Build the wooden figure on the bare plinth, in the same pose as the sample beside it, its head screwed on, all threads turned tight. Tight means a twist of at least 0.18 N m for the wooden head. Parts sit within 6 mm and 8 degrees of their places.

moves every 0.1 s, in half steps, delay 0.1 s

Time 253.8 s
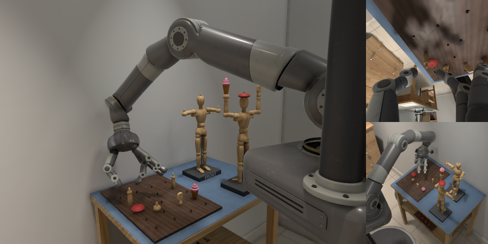C511 R451586451516590460597493523044t500465676i530619662m500532678r470624657e506475424

R500510500t500504500m500496500
R500520500t500505500m500495500
R500530500m500495500
R502532501499498502500t500505500m500495500
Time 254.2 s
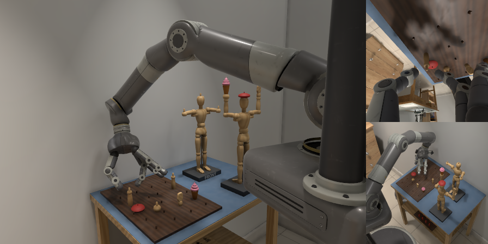C511 R451589451516590460597493523037t500468676i530619662m500529678r470624657e506476425

R503532499t500505500m500495500
R500528500502500501500
R500522500t500504499i500505496m500493498
R500512500t500502500i500506495m500499500
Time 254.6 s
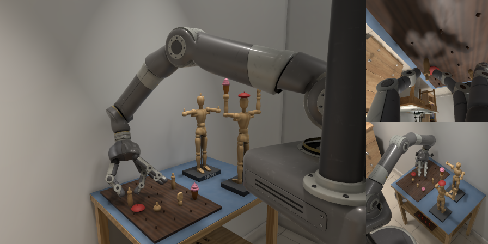C511 R451596451516590460597494523027t500473676i530619662m500524678r470624657e505480426

R500506500t500503499i500504496m500494498r500499500
R500504500t500499501i500504497m500502501r500500499
Rt500500501r500501499
Rr500505496
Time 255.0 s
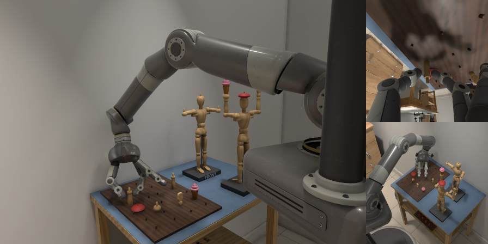C511 R451597451515590460597494523023t500474675i530623658m500521677r470620661e504481426

Rr500505496
hold
Rt500505500m500496500
Rt500506500m500495500
Rr500501499
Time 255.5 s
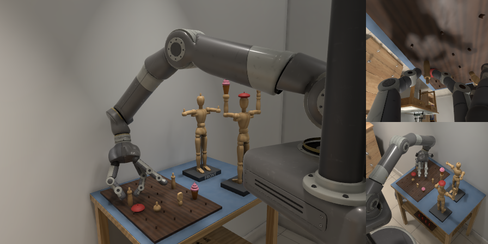C511 R451597451515590460597494523024t500475676i530624657m500522678r470624658e504481426

Rt500506500m500495500
Rt500506500m500495500
Rt500506500m500495500
Rt500501499m500499499
